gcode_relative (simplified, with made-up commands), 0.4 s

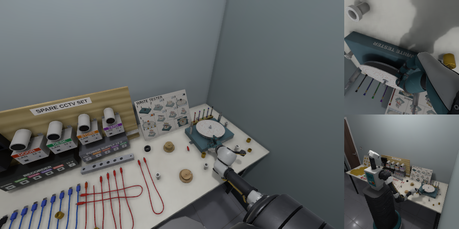R 444 -551 92, 90 -42 6, 7 1 -100, 0, tips 15 40 124, 23 52 125, 6 53 125, -10 43 56, -22 42 51. Base. Camera 69 -45 738, 70 -35 -62, -45 -89 0

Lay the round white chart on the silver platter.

G91 G1 X0.0 Y0.3 Z-4.4
